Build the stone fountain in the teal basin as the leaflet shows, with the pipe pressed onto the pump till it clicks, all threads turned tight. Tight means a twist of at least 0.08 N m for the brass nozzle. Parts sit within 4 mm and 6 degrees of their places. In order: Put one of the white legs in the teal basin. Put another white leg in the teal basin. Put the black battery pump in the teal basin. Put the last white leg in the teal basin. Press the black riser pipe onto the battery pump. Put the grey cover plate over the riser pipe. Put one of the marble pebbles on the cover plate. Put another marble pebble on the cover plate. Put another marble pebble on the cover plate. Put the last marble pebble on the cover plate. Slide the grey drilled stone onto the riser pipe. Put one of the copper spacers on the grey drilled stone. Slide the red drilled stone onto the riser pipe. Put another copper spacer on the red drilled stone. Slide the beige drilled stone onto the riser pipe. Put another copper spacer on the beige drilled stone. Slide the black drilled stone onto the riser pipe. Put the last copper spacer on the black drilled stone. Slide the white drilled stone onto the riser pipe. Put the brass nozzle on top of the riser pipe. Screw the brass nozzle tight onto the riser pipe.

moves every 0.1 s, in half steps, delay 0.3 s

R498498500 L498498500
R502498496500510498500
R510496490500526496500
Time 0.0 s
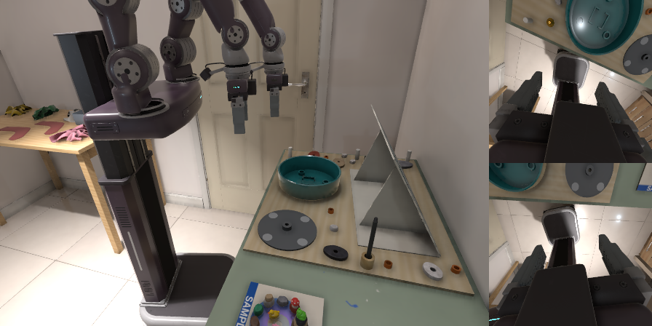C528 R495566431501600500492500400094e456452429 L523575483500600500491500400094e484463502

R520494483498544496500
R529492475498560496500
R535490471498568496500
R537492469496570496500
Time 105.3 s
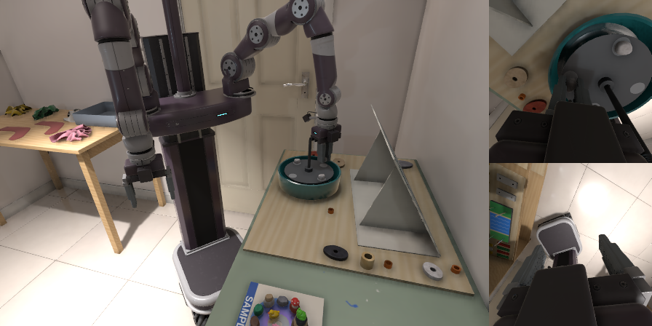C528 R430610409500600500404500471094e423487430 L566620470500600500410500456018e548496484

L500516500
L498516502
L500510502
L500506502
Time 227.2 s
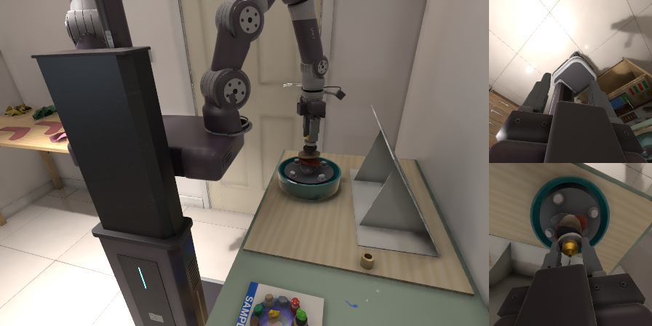C528 R552593463500600500478500598037e524474448 L373593522500600500595500532066e382474492

hold
hold
hold
R500500500500546498500
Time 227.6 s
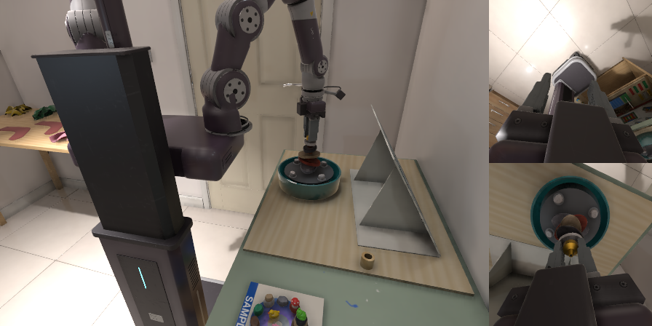C528 R552593463500600500479500598026e524474448 L373593522500600500595500532066e382473492

R500500500500590498500
R500500498500606500500
R500500498500608500500
R498500498500606500500
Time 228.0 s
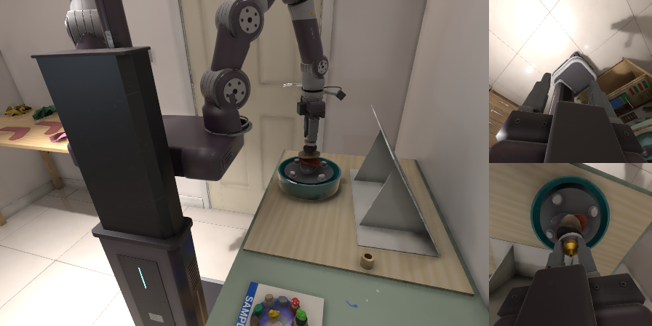C528 R552593463501600500493500600026e524474448 L373593522500600500595500532066e382473492

R498500498500608500500
R500500498500608500500
R500500500500608500500
R498500500500608500500
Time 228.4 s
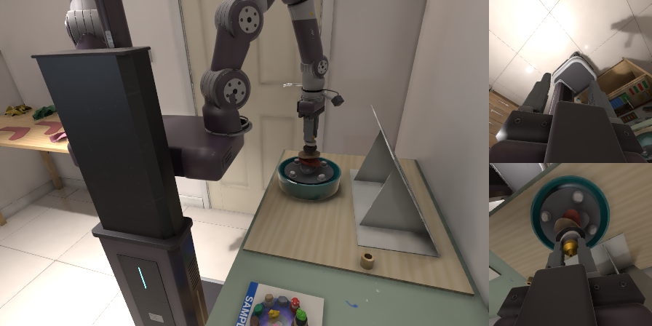C528 R552593463501600500568500574026e524474448 L373593522500600500595500532066e382473492

R498500498500606500500
R500500498500608500500
R500500498500608500500
R498500498500608500500
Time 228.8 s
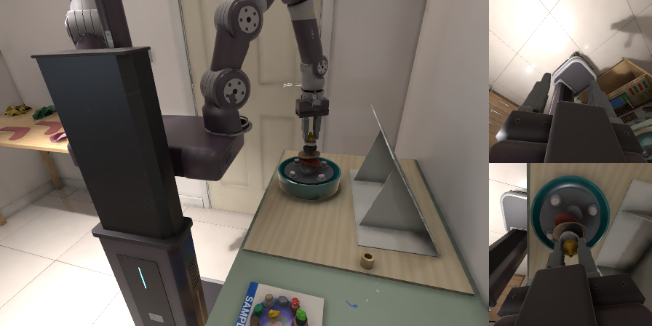C528 R552593463501600500600499500026e524474448 L373593522500600500595500532066e382473492

R498500498500606500500
R500500500500608500500
R500500500500610502500
R498500498502608500500
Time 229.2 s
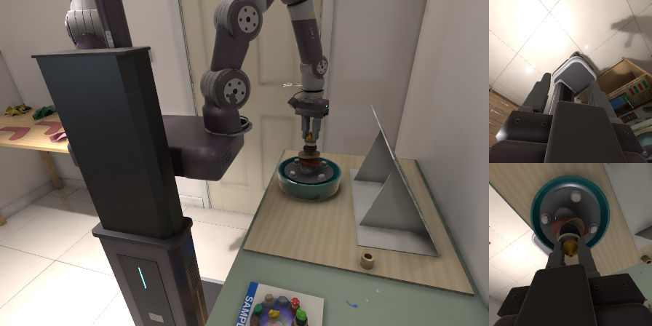C528 R552593463501600500569499427026e524474448 L373593522500600500595500532066e382473492

R498500498502608500500
R500500500500608500500
R500500500500608500500
R500500498500606500500
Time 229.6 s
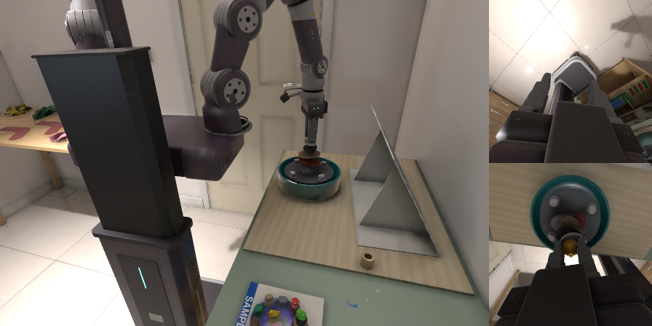C528 R552593463501600500493500400026e524474448 L373593522500600500595500532066e382473492

R500500498500608500500
R498500498500608500500
R498500500500608500500
R498500500500608500500
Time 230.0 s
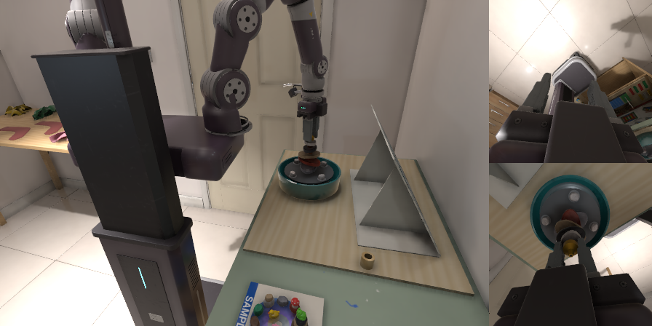C528 R552593463501600500423500437026e524474448 L373593522500600500595500532066e382473492

R498500498500606500500
R498500498500608500500
R500500500500600500500
R500500500500562500500
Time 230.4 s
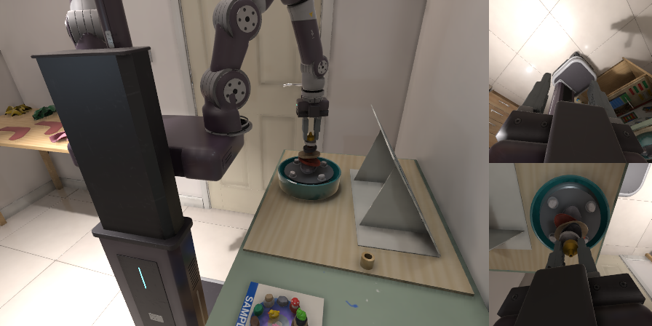C528 R552593463501600500401501514026e524474448 L373593522500600500595500532066e382473492

R498500498500522500500
hold
hold
R500500500500500500511
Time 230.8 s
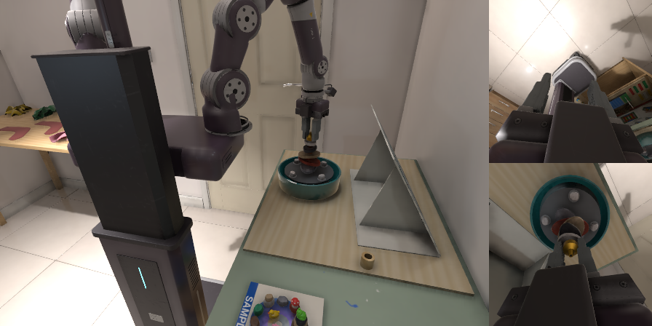C528 R552593463501600500432501573026e524474448 L373593522500600500595500532066e382473492

hold
hold
hold
R500498498500492500500
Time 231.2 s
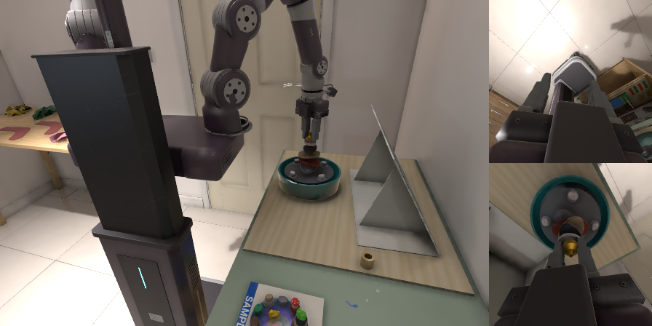C528 R552593463501600500433501574031e523474448 L373593522500600500595500532066e382473492

R500498498500454500500
R498498498500414500500
R498498498500396500500
R500500498500392500500
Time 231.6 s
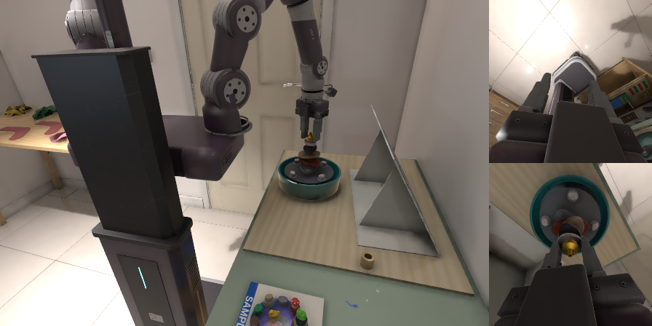C528 R552593463501600500431501572037e524474448 L373593522500600500595500532066e382473492

R500500498500390502500
R500498498500390502500
R500498500500392500500
R500498500502392500500
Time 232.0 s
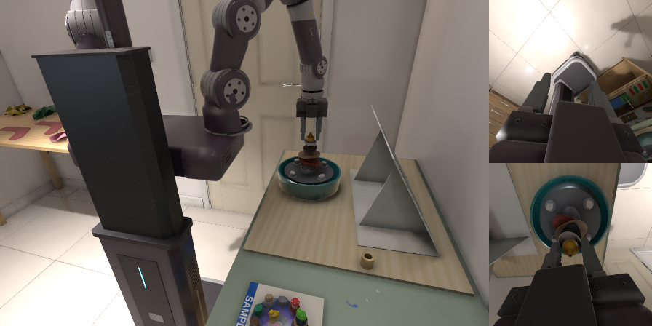C528 R552593463501600500400501509037e523474448 L373593522500600500595500532066e382473492

R498498498500392500500
R500498498500392500500
R500498498500394500500
R500500498500392500500
